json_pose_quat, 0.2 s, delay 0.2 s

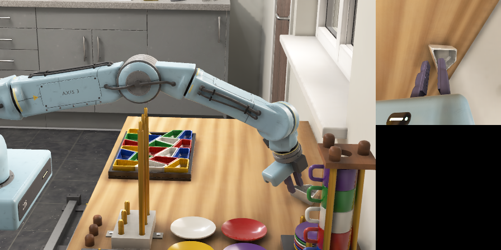R 834 56 45, 33 26 -91, 71 57 42, 17. Base. Camera 632 -1364 678, -5 94 -33, 100 5 1
{"arm": {"position": [0.834, 0.056, 0.045], "rotation": [0.093, 0.422, 0.881, 0.193], "gripper": 0.017}, "base": [0.000, 0.000, 0.000]}

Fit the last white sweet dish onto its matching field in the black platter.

{"arm": {"position": [0.839, 0.059, 0.029]}}
